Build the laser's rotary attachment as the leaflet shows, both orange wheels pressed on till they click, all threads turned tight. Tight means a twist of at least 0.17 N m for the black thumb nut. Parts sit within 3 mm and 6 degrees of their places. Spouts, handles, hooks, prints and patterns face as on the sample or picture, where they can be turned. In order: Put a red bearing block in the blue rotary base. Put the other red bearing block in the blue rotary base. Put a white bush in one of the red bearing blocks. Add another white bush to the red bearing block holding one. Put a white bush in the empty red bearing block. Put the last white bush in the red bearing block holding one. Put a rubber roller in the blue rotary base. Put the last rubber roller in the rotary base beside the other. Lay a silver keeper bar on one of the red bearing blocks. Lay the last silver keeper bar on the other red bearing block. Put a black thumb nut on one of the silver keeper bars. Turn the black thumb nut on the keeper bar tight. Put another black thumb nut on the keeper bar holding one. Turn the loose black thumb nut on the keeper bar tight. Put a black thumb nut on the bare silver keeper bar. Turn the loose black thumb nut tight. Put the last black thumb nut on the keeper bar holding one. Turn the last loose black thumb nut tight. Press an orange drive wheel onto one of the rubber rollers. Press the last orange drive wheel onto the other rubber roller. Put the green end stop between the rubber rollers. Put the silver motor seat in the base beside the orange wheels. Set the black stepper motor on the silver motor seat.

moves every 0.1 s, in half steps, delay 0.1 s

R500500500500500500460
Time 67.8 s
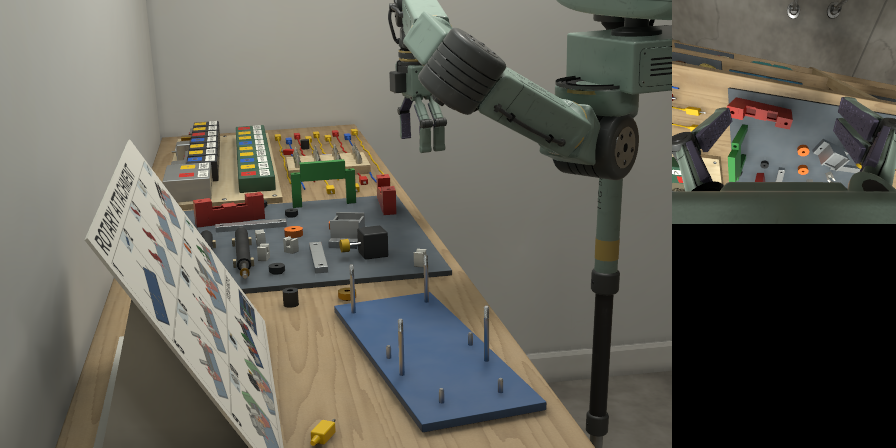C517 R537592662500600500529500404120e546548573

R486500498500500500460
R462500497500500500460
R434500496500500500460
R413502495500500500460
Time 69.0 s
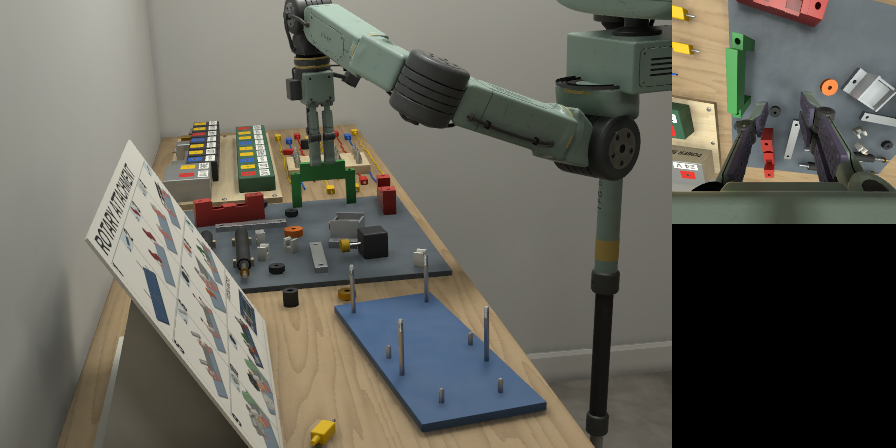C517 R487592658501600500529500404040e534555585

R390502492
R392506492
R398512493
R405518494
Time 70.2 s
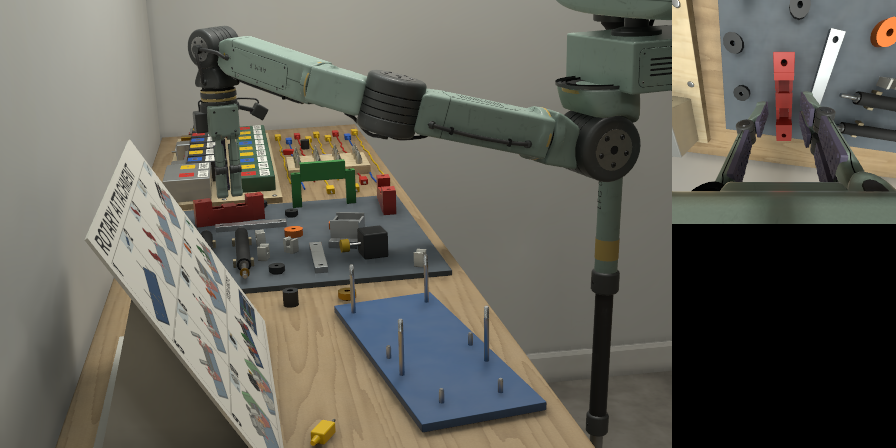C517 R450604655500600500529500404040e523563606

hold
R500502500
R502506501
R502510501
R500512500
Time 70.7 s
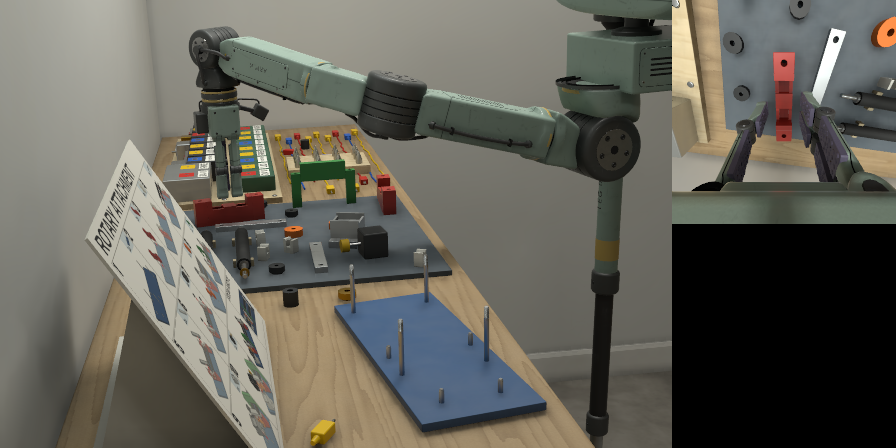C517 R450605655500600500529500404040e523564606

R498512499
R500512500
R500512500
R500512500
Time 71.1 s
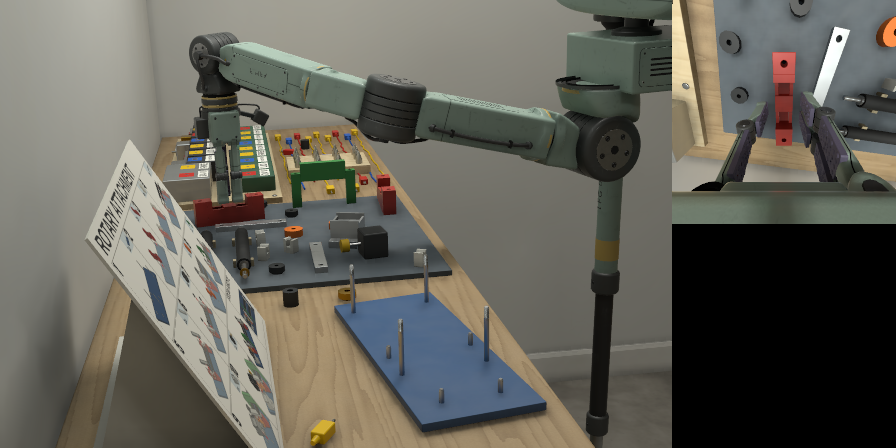C517 R450607655500600500529500404040e523565605

R500510500
R500510500
R500510500
R500512500
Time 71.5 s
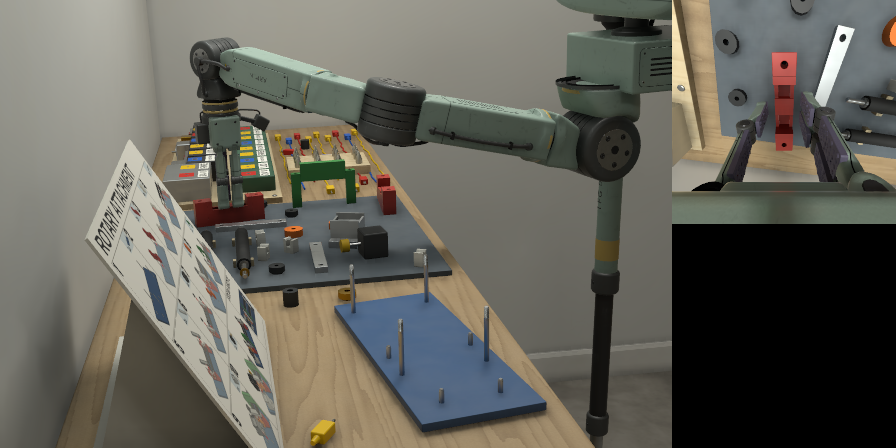C517 R450610655500600500529500404040e523566605

R500510500
R500512500
R500512500
R500512500
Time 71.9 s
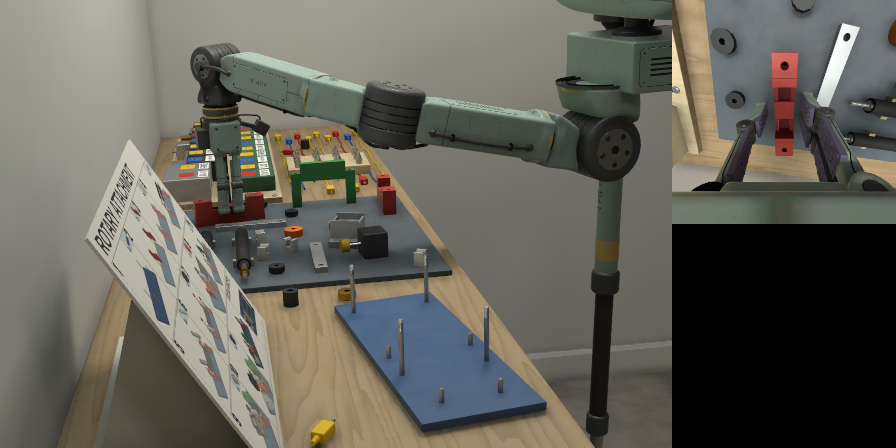C517 R450612655500600500529500404040e522567604

R500510500
R500510500
R500508500
hold
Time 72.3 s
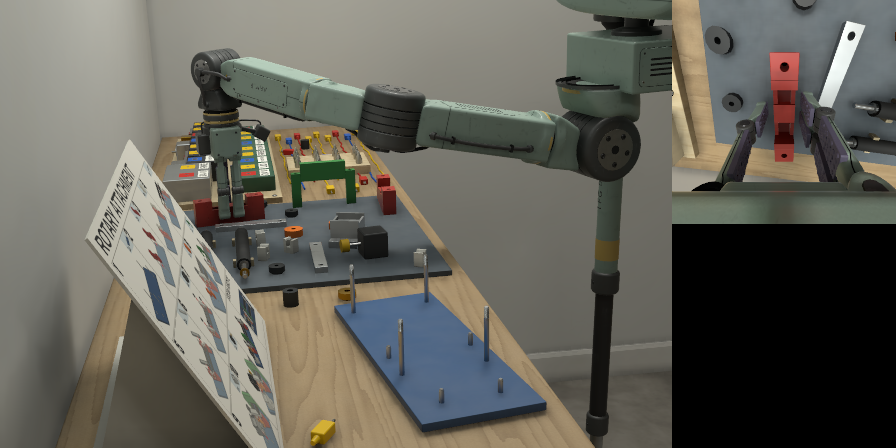C517 R450614655500600500529500404040e522568604

hold
R500500500500500500475
hold
hold
hold
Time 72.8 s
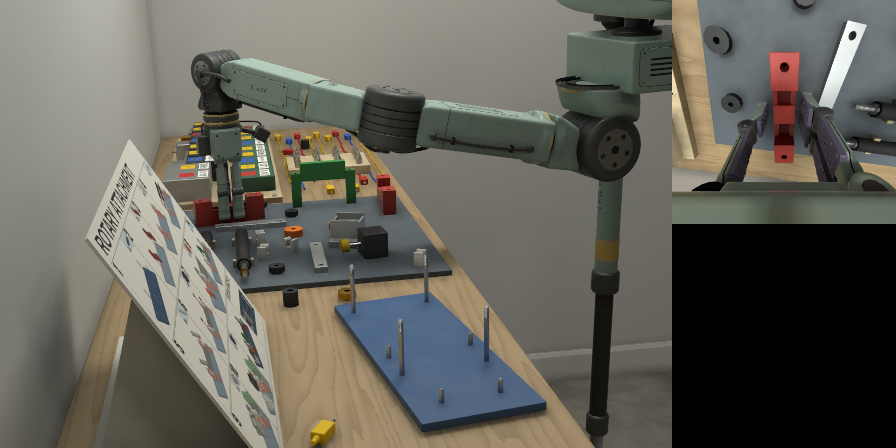C517 R450614655500600500529500404031e522568604

hold
hold
hold
hold
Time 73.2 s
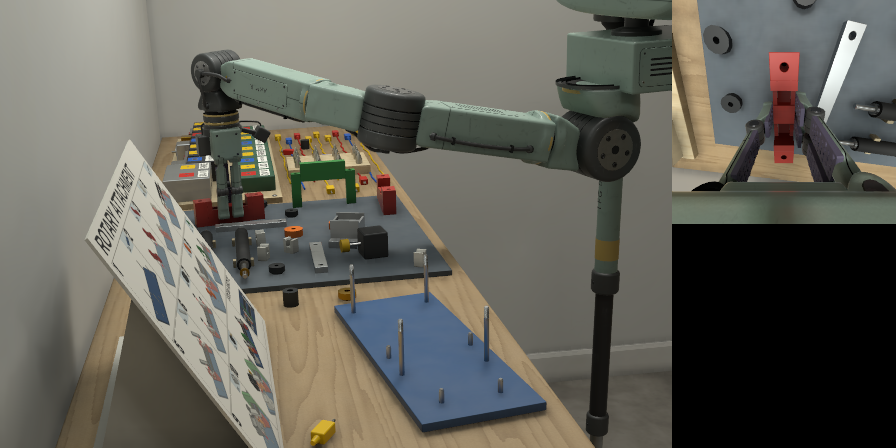C517 R450614655500600500529500404024e522568604

hold
hold
R502474496
R507448488
R524434460
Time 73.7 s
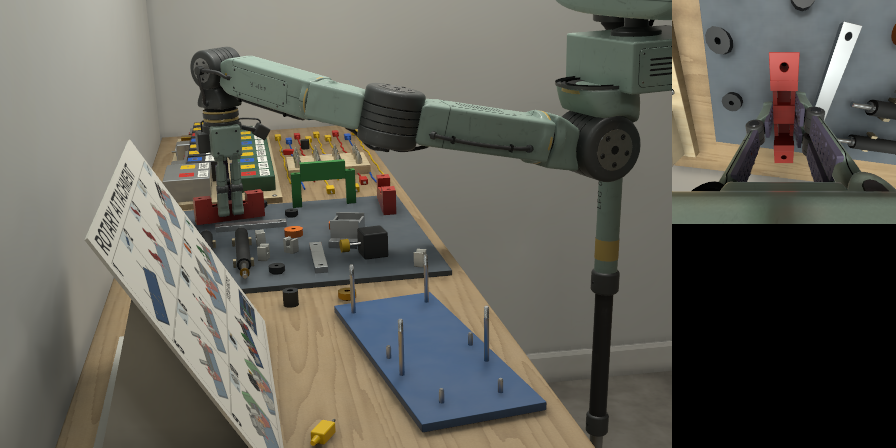C517 R450610654500600500529500404024e523566603

R543440431
R553454408
R557468403
R561478400501502498500
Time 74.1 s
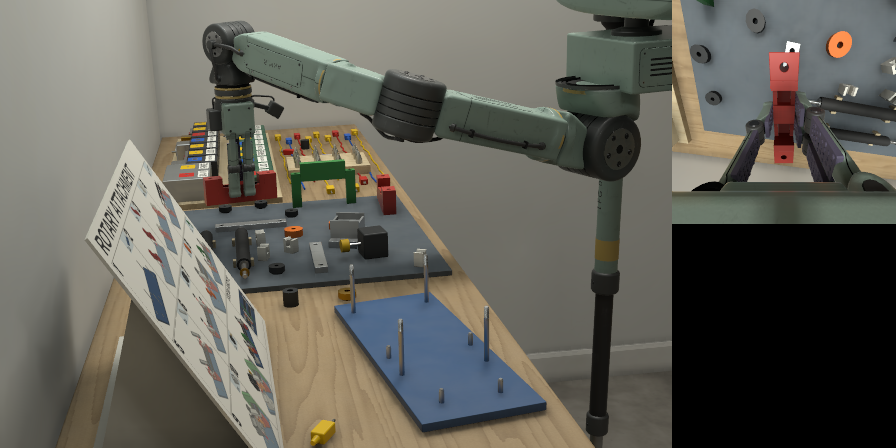C517 R460600638499600500529500404024e531561586

R562482398
R562484398
R559486399
R560486397
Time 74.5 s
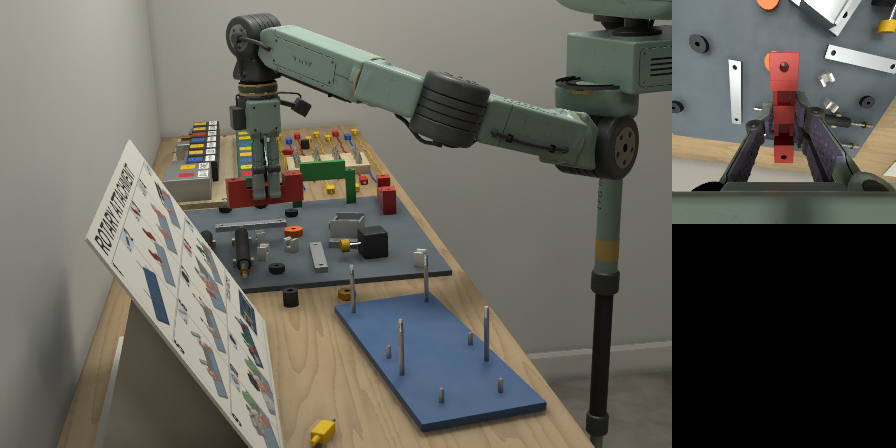C517 R473597617499600500528500404024e545560567

R561484400499502497500
R561484400
R562486398e587482444
R562486398e595470452
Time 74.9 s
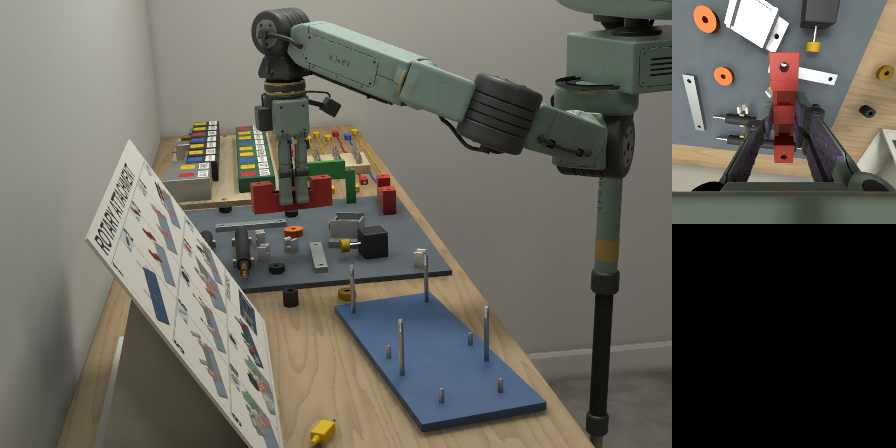C517 R485594596500600500527500404024e561559554

R562484398e590480458
R558484401500502500500e581498463
R559484399
R561484400
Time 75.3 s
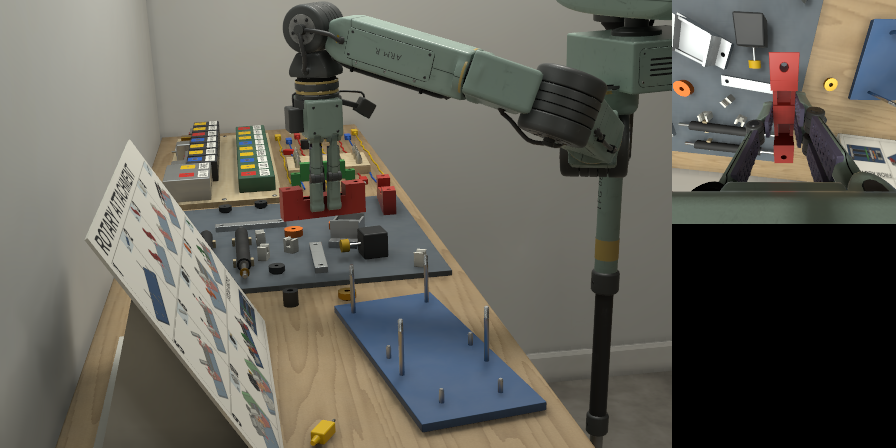C517 R498591575499600500527500404024e579557546

R560486402
R556492406e567504481
R549496417e564484493
R541502431499502497500e555480498
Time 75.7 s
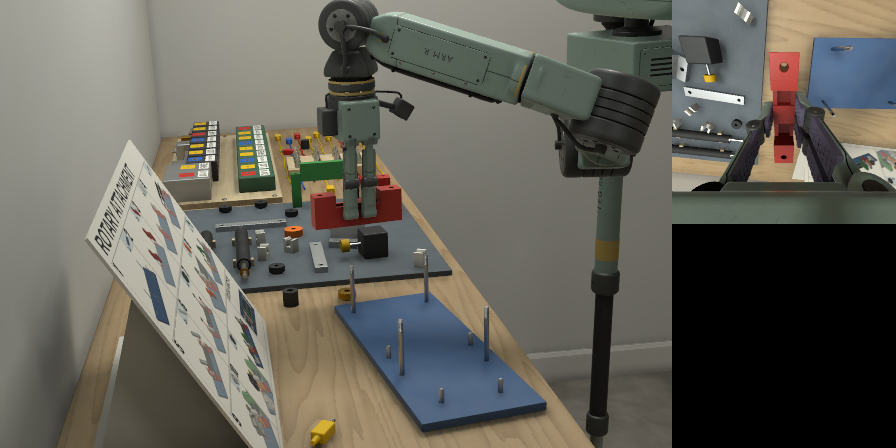C517 R509589555500600500526500404024e594557542

R531506448
R518518469500500500500
R511528479
R507520490
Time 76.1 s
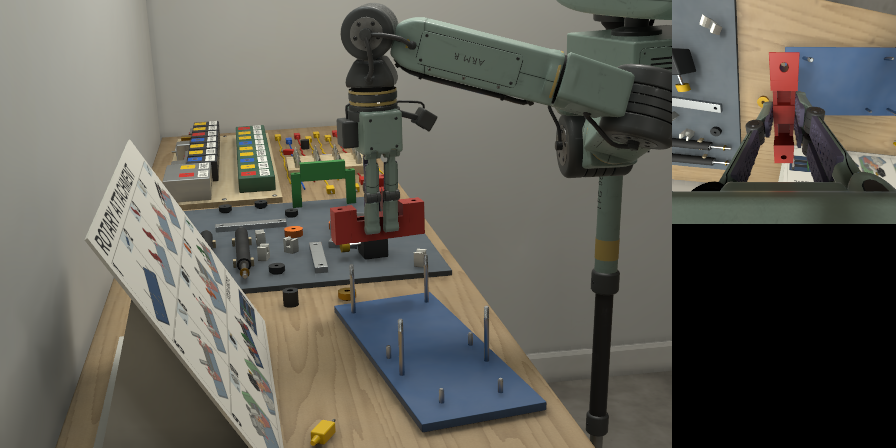C517 R514593547500600500526500403024e600559541

hold
R499498502
hold
hold
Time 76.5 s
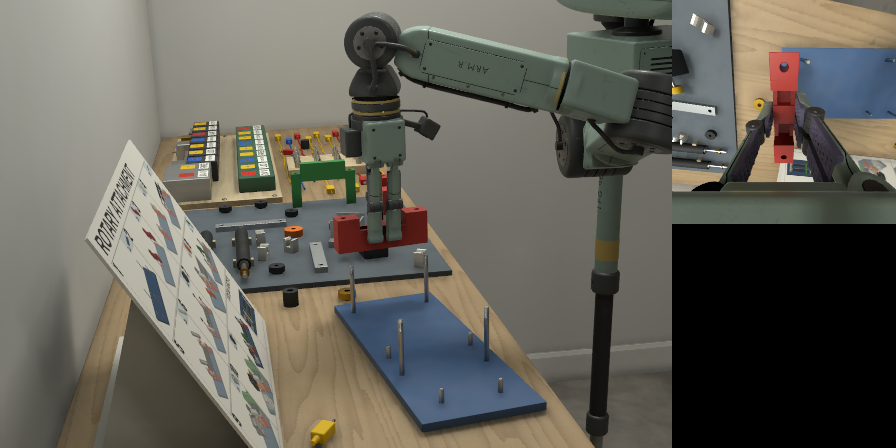C517 R514594547500600500526500403024e601559540

hold
R505500485
R509504469
R511506464
R510508467
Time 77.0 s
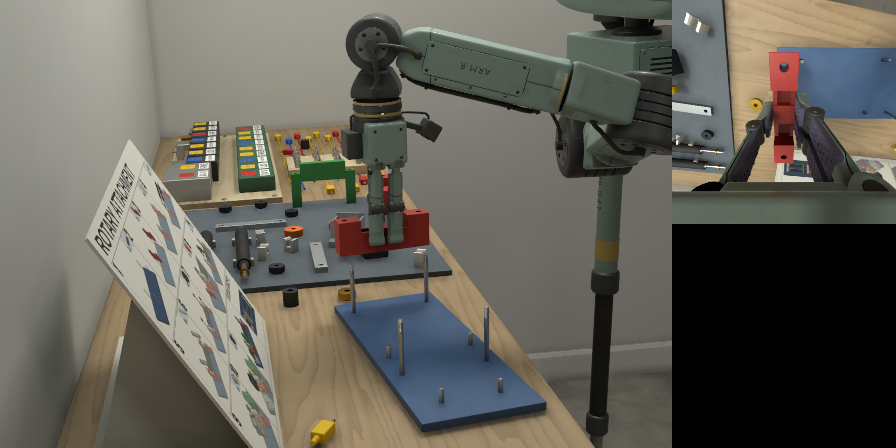C517 R516595543500600500526500403024e602560540

R506504481
hold
hold
hold
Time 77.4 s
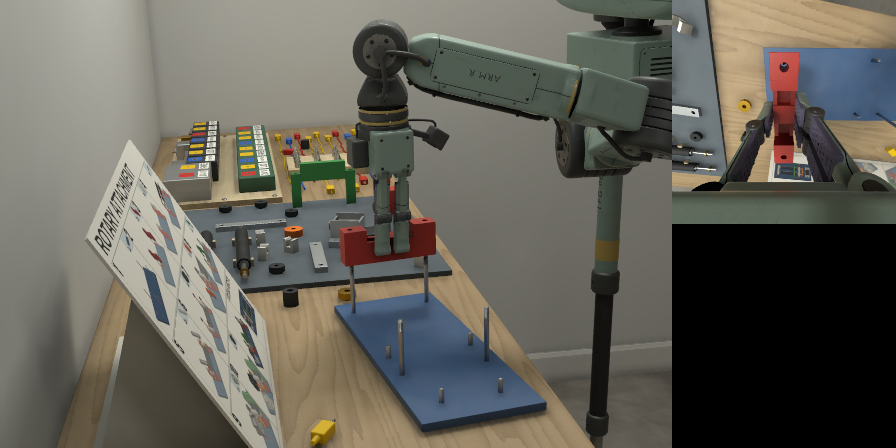C517 R517596539500600500526500403024e603561540

hold
R502502501500502500500
R502508501
R500510500
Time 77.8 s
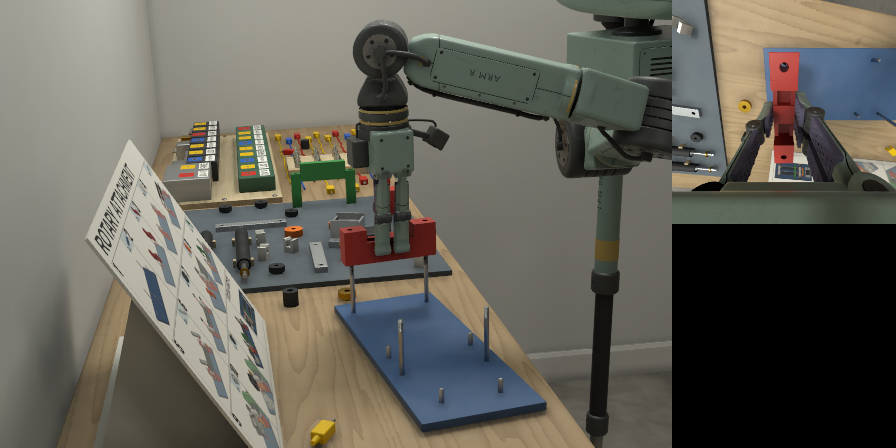C517 R517597539500600500525500403024e603561540

R500510500
R500508500
R500508500
R500508500
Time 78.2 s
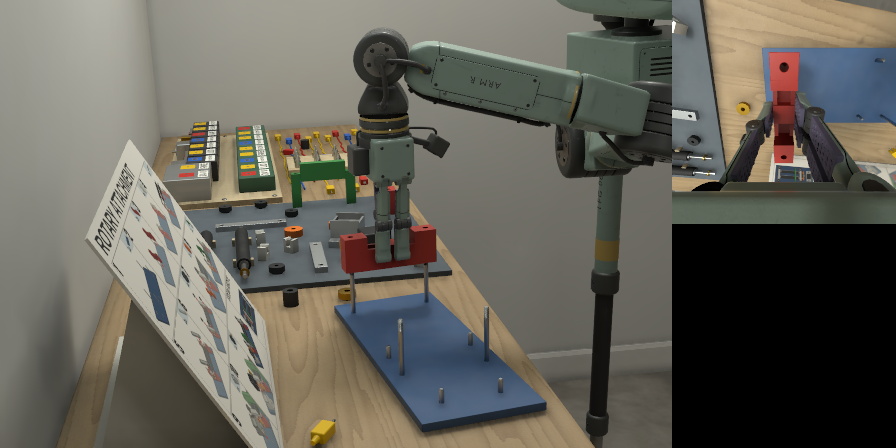C517 R517599539500600500525500403024e604562539

R500510500
R500510500
R500508500
R500504500
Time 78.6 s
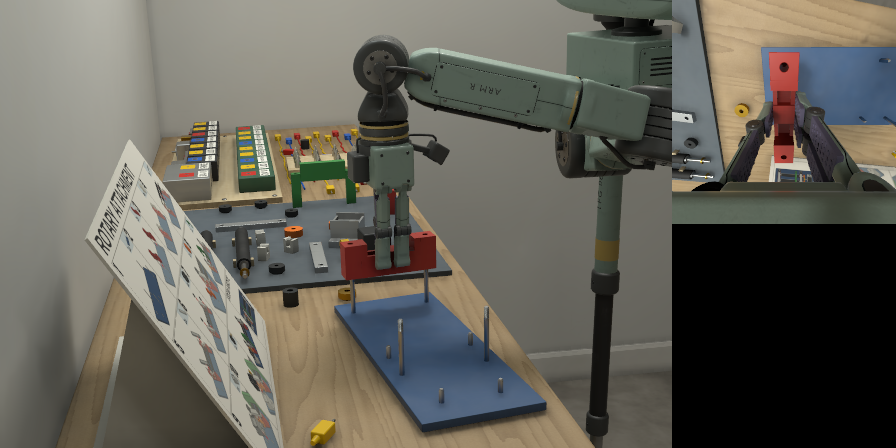C517 R517601539500600500525500403024e604564539

hold
hold
hold
R502518501
R502536501
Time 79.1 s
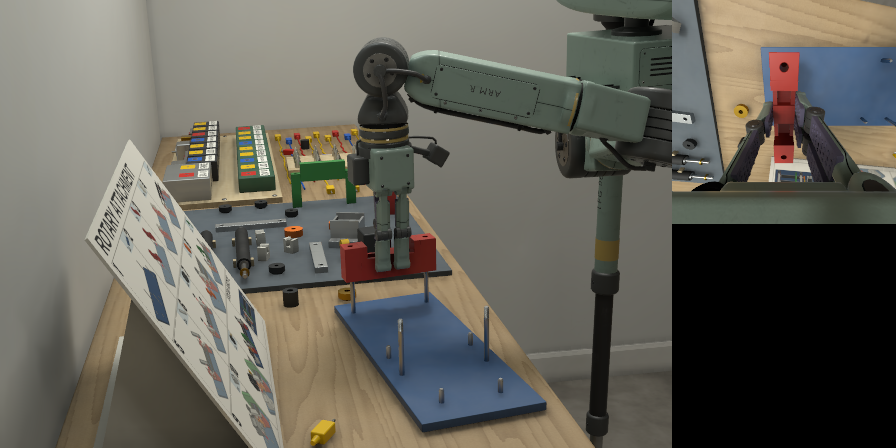C517 R517603539500600500525500403024e604565539

R500548500
R500546500
R500536500
R500520500
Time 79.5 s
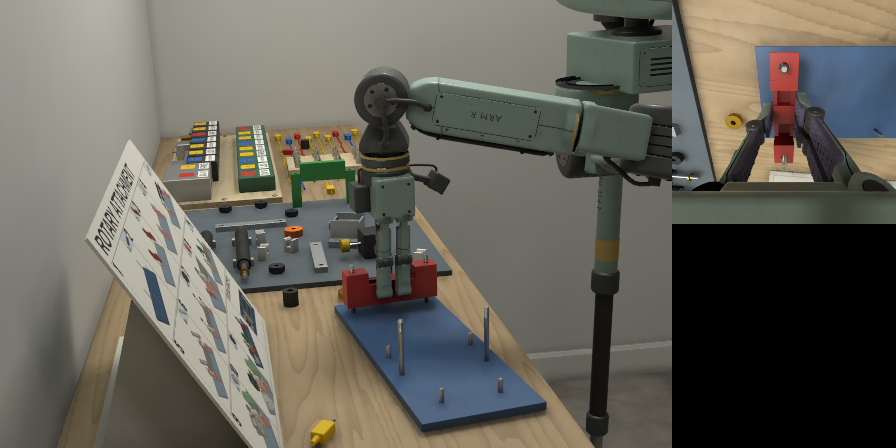C517 R517612539500600500525500403024e605569537

hold
hold
hold
R500500500500500500514
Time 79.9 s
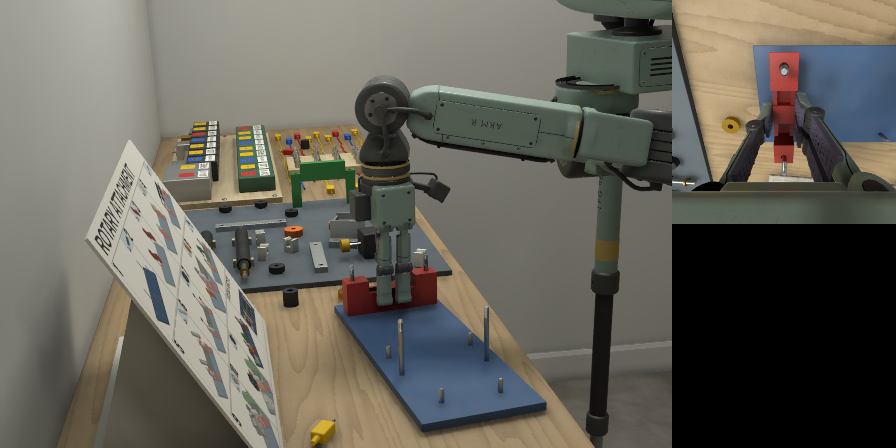C517 R517614539500600500525500403024e605570537

hold
hold
hold
hold
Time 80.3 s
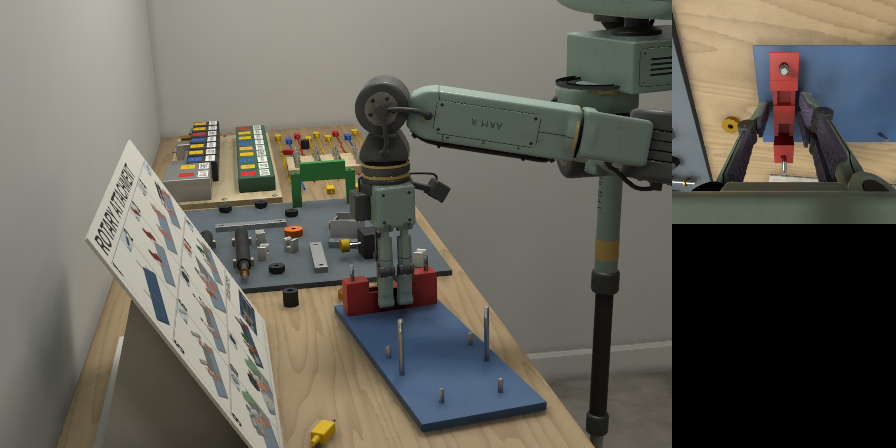C517 R517614539500600500525500403038e605570537

hold
R500486500
R500460500
R502438516500494500500
R502430545500486500500
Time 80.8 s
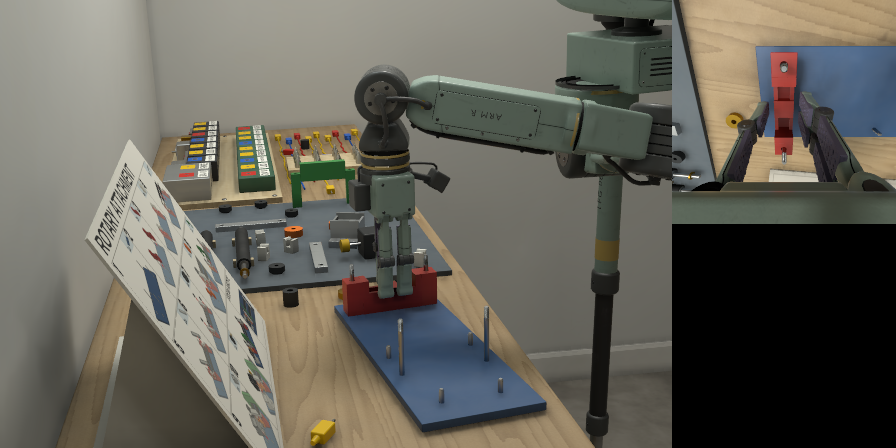C517 R517606540500600500527500404038e605566538

R502444575500478500503
R503466599500470500500e494460513
R503488613500466500500e493464512
R506496618501466498500e486466511
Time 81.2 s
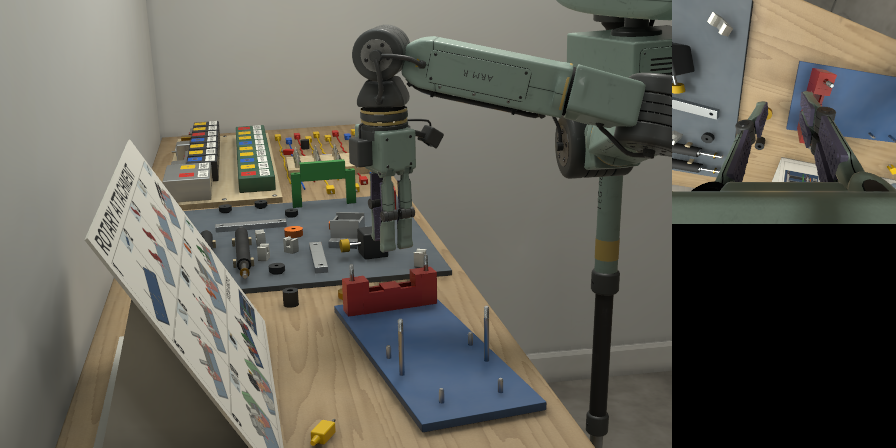C517 R517598559500600499545499411041e604558541

R506500618503466499500e479468513
R506500618502464501500e476466516
R505500620502464501500e469468517
R505500620502464501500e451488512
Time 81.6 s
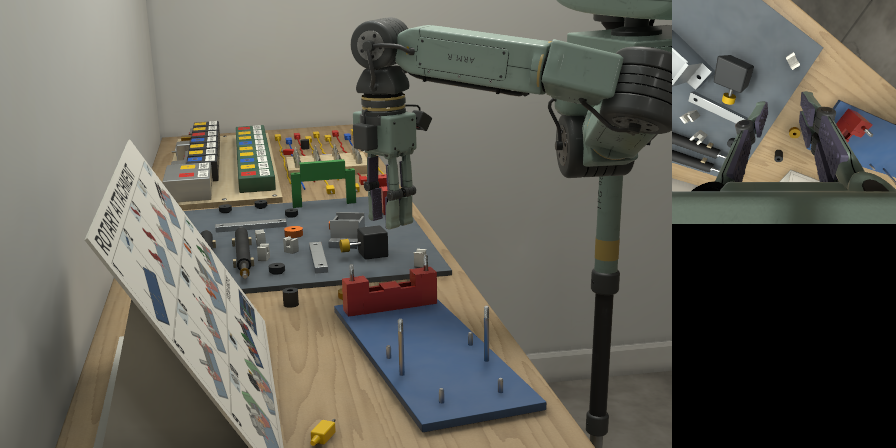C517 R519598584500600499566499425041e598551544

R506502618503464499500e442494512
R503502619503464499500e431502514
R504500617502464501500e420508518
R505502620502464501500e415504524
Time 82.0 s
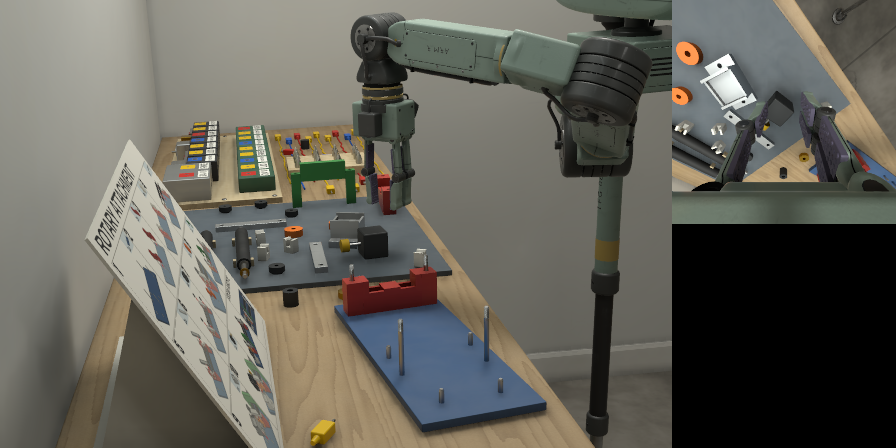C517 R520598608500600499583500445041e584550547

R504500617502466501500e416496533
R506500618502466501500e412496542
R506500618503464499500e405504548
R505502620503464499500e399508557
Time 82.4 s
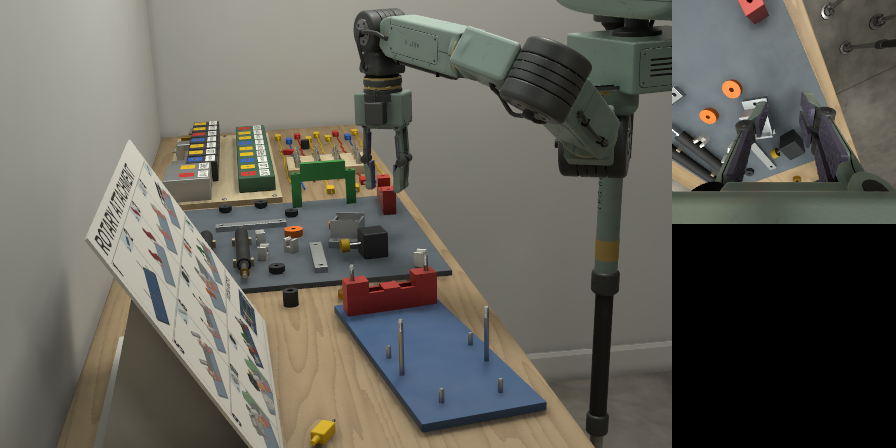C517 R521598633500600499595500468041e565549556

R503502615502464501500e403508567
R506504618502464501500e406510577
R504508611502466501500e421502577
R502512595502472501500e432508571
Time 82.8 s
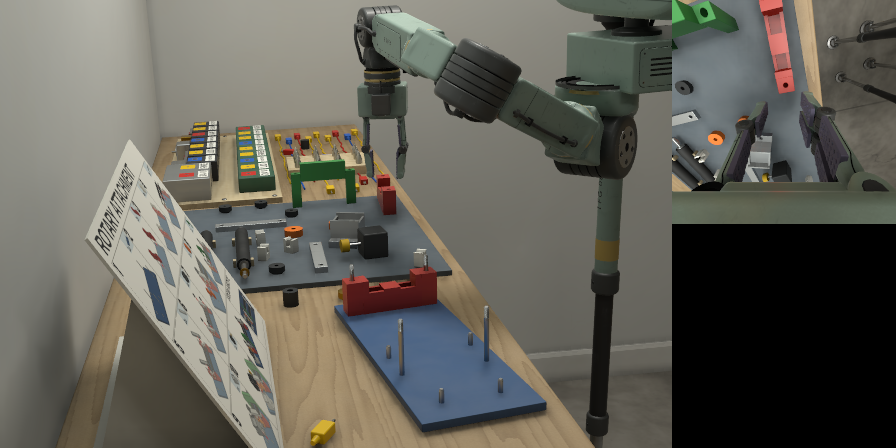C517 R522599657500600499600500492041e546550571

R502518575502478501500e447514558
R501526553502484501500e463516541
R499522532502490501500
R501512513
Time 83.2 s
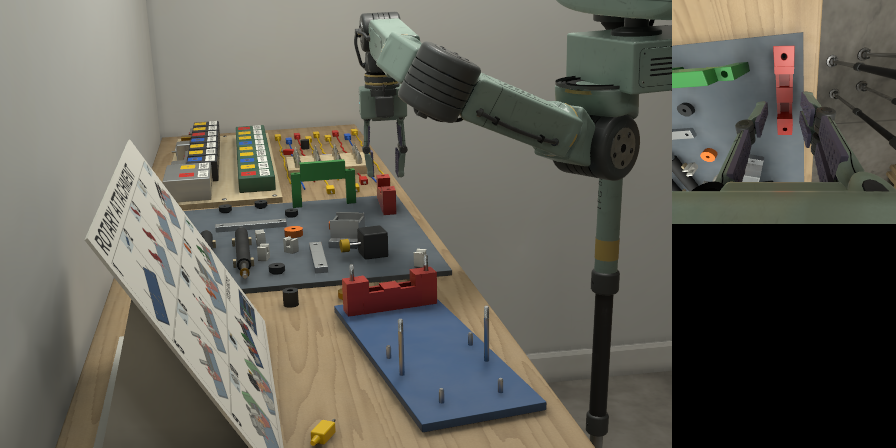C517 R522603669500600499600500505041e538552581

hold
hold
hold
R500502500
R500506500
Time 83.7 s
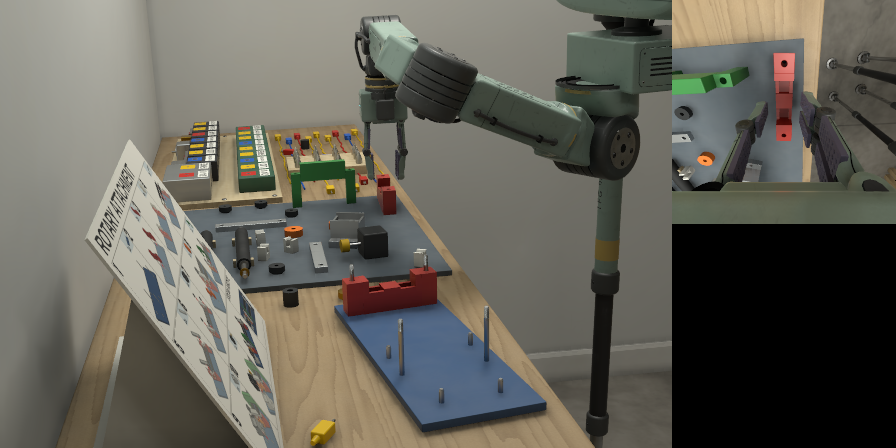C517 R522604669500600500600500505041e538552581

R500510500
R500512500
R500512500
R500510500
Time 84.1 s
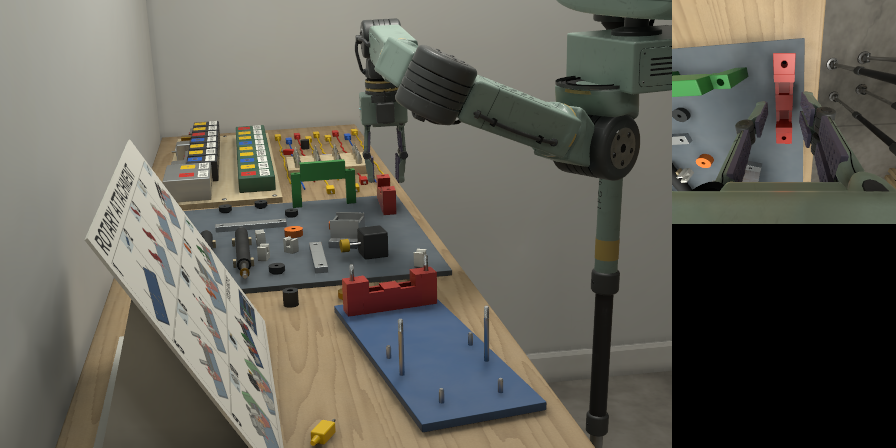C517 R522606669500600500600500505041e537553581

R500510500
R500510500
R500512500
R500512500
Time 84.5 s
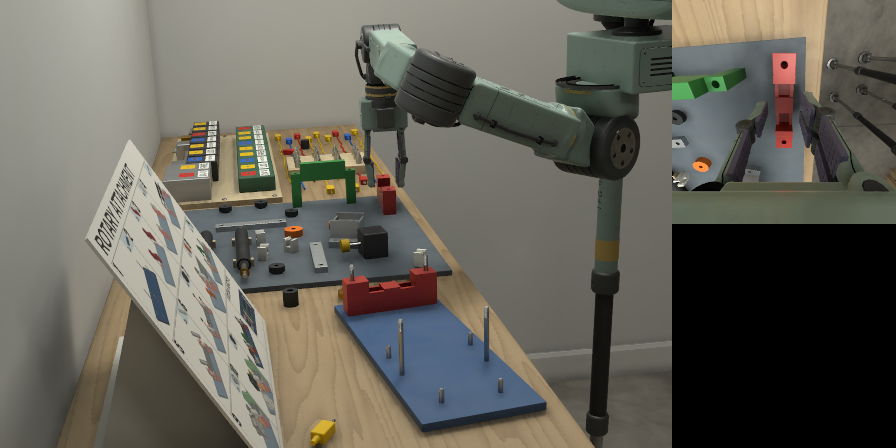C517 R522608669500600500600500505041e537554580

R500512500
R500510500
R500510500
R500510500
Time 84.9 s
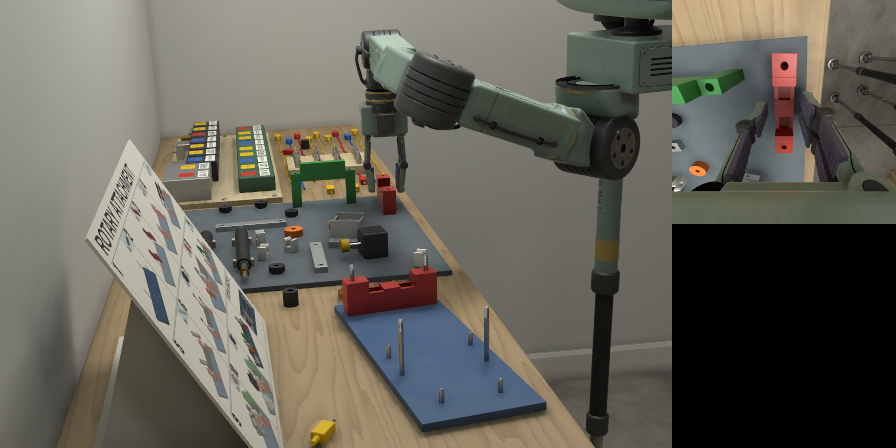C517 R522610669500600500600500505041e537555580

R500510500
R500510500
R500512500
R500512500
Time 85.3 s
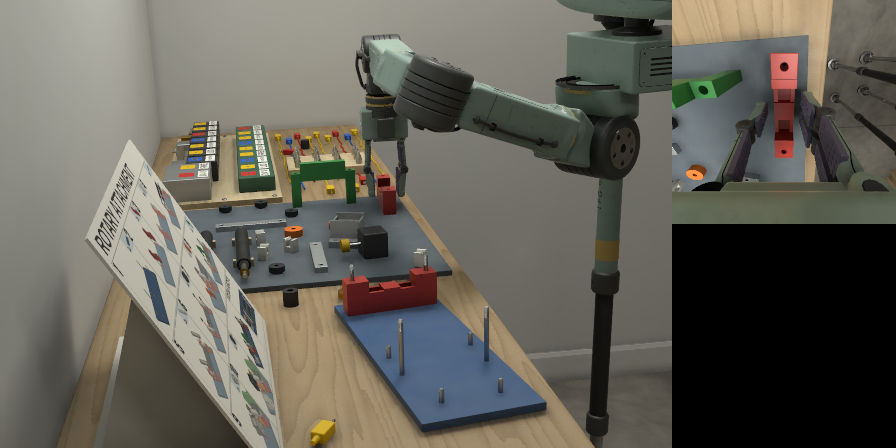C517 R522613669500600500600500505041e536556580

R500508500
hold
hold
R500500500500500500474
hold
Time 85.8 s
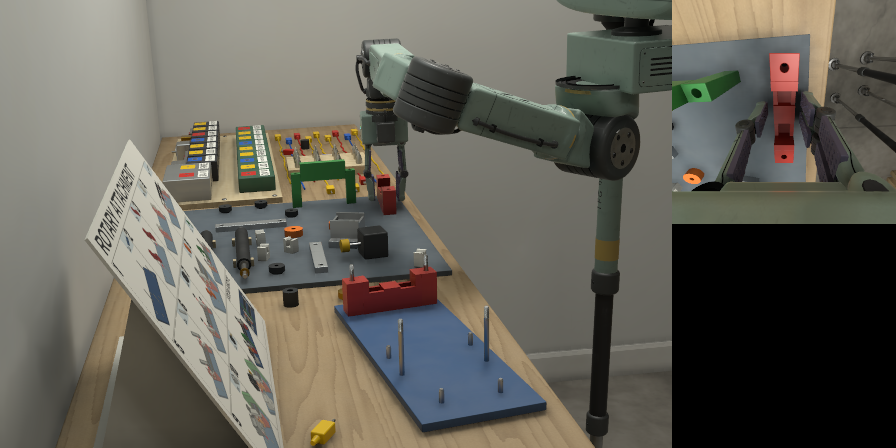C517 R522614669500600500600500505041e536557580

hold
hold
hold
hold
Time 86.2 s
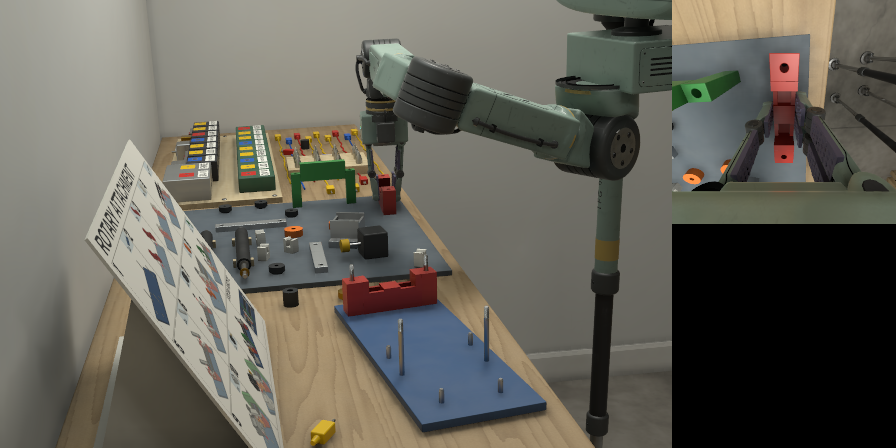C517 R522614669500600500600500505024e536557580

hold
hold
hold
hold
R500476496500498500500
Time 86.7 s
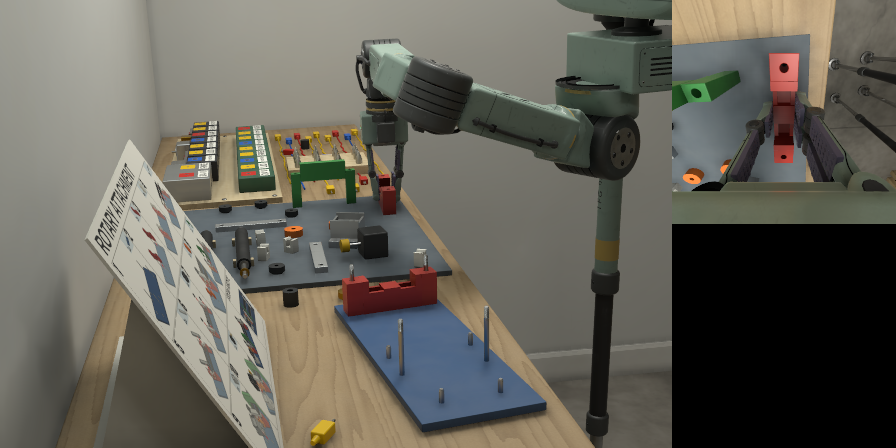C517 R522614669500600500600500505024e536557580

R500452485500494500500
R501440452500486500500
R503446418500476500500
R503458397500468500500
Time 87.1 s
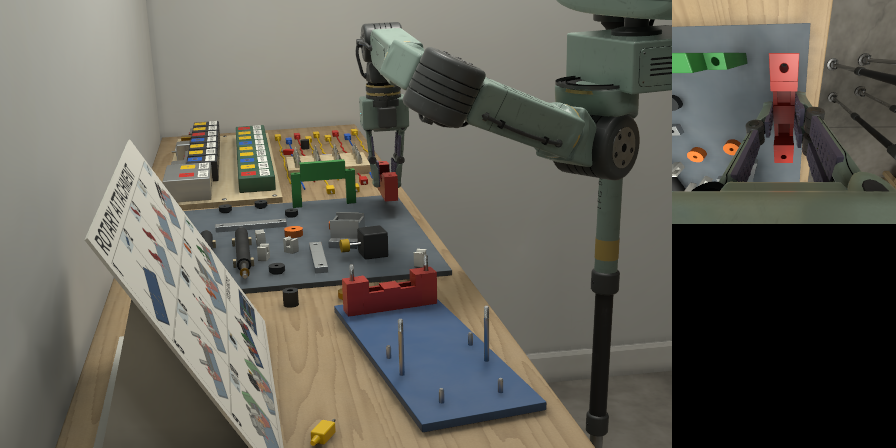C517 R522604660499600500599500515024e544553572

R504474391498466499500
R504482386498466499500
R504486386498466499500
R504488386499466497500
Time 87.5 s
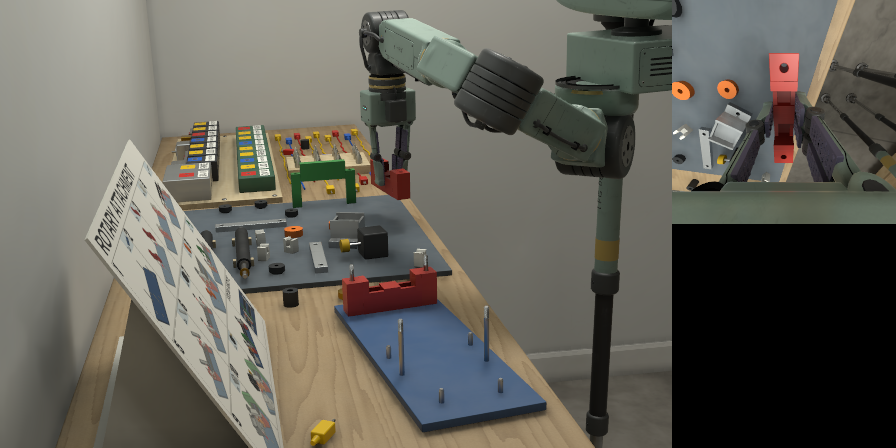C517 R523599637499600500593501538024e561554556

R503490383499466497500
R503488383500466500500
R504488386497466501500
R504488386498464499500
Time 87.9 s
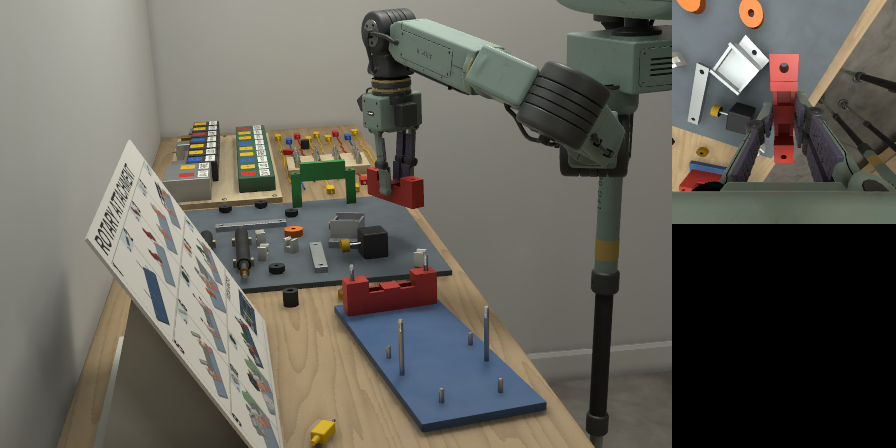C517 R524597613500600500581500559024e580557545

R504488384498464499500
R503488383500464500500e591486485
R503488388498466499500e586478494
R503488388497466501500e571488496
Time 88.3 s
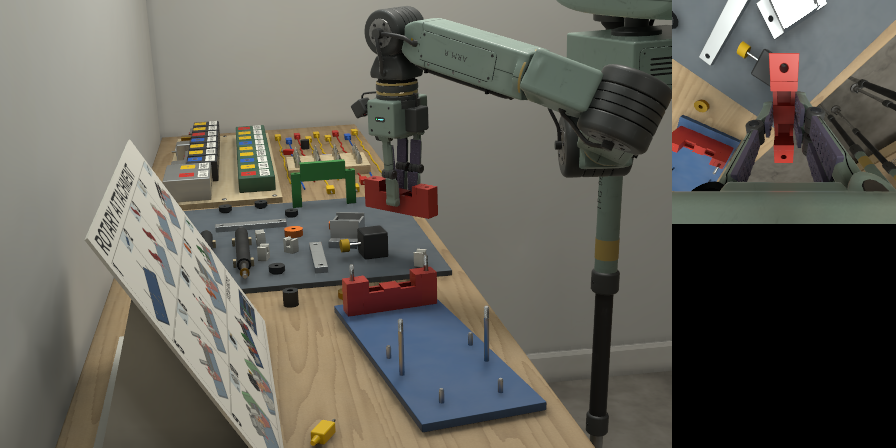C517 R525595589500600501563499578024e598556542

R502488385497466501500
R503488383500466500500
R504488386500466500500
R504488386498466499500
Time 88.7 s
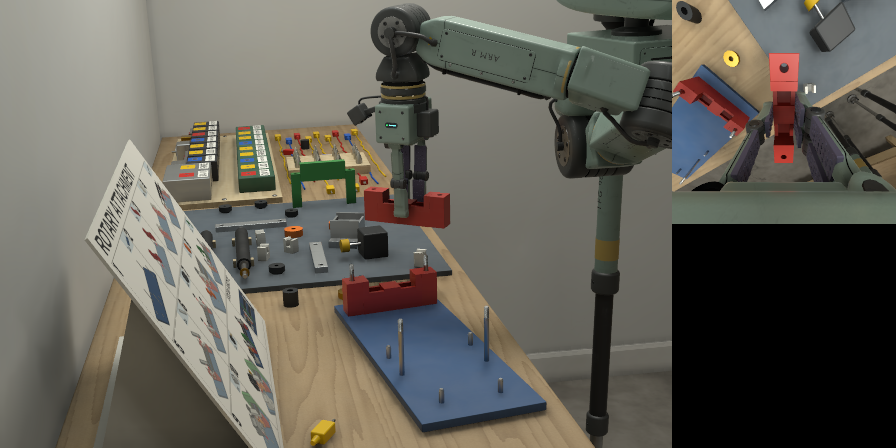C517 R525593565500600501542499591024e609558541

R503488388498466499500
R503488388497466501500
R502488385497466501500
R503488388498466499500
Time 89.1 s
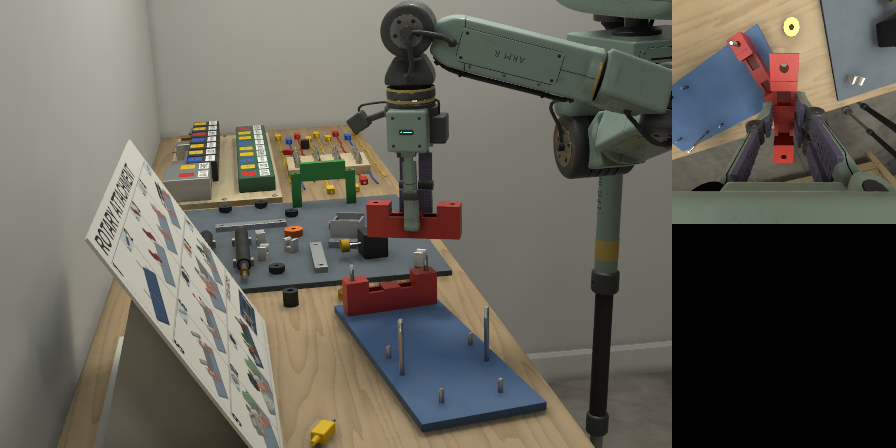C517 R526590542500600501519499598024e612557541

R502488385498466499500
R501490387497466501500
R500492389497466501500
R501494398497470501500
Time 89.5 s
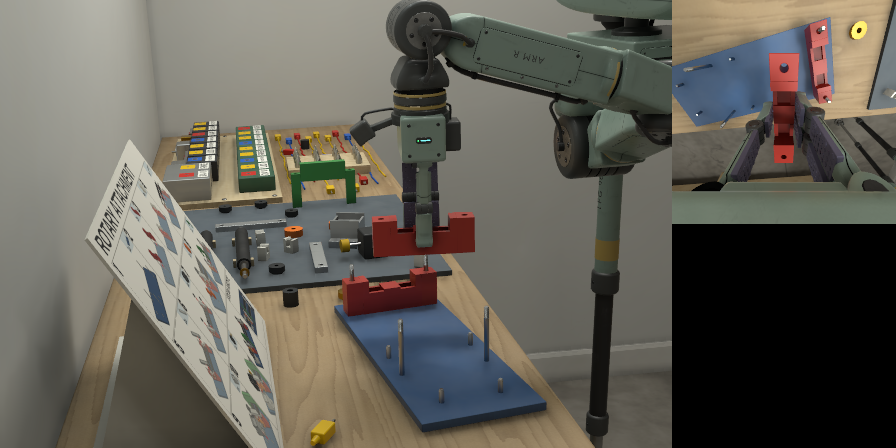C517 R527588518500600501494499600024e609556541

R501498407498472499500
R499504428498478499500
R500510445498484499500
R498520464497490501500
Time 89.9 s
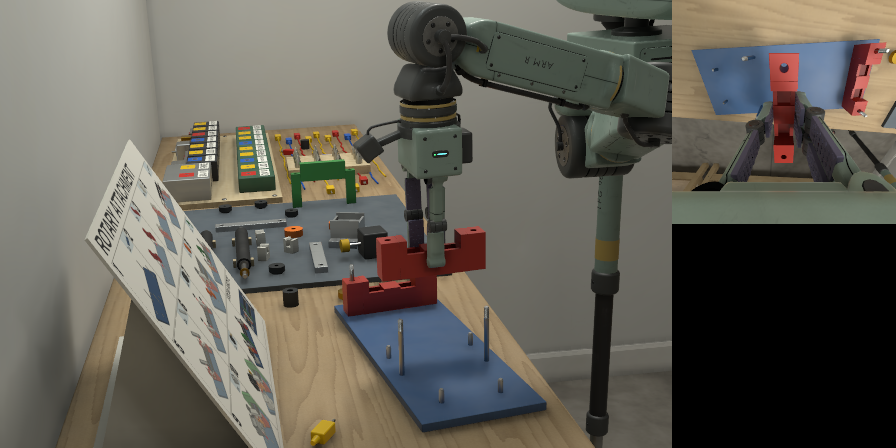C517 R528589502500600501477499597024e604557541

R499528478497494501500
R498520490
R499506497500498500500
hold
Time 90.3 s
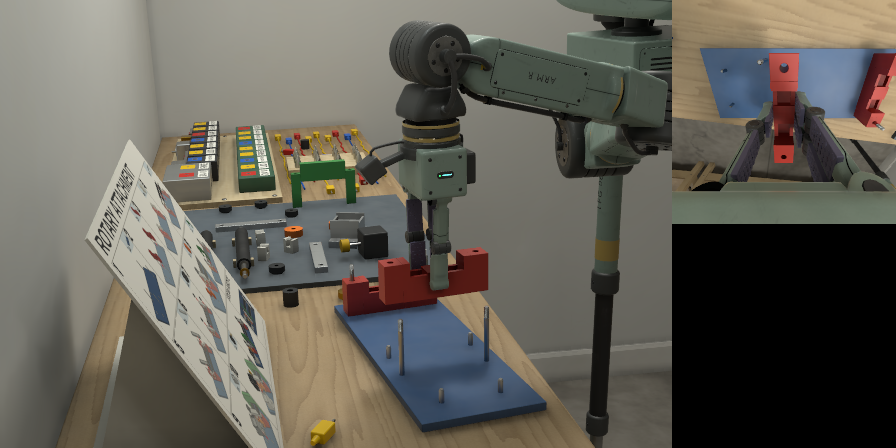C517 R528593499500600500474500597024e603559540

R499498502
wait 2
R505502485
R509504469
R510508461
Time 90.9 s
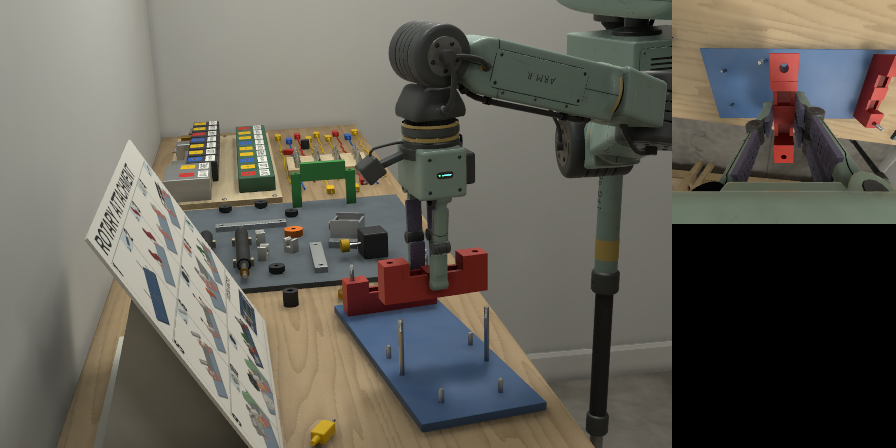C517 R528594497500600500474500597024e602559540

R507508468498502499500
R506504481
hold
hold
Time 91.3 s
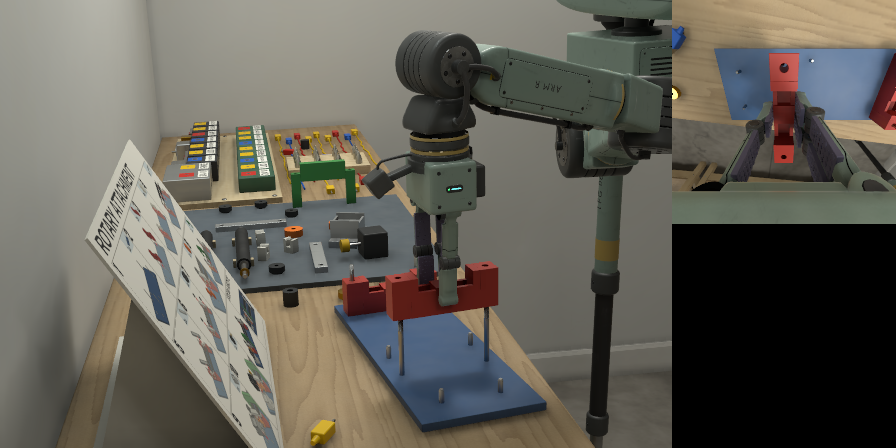C517 R529596491500600500475500597024e601560540

R500498500
hold
R500502500
R499506502
R500510500
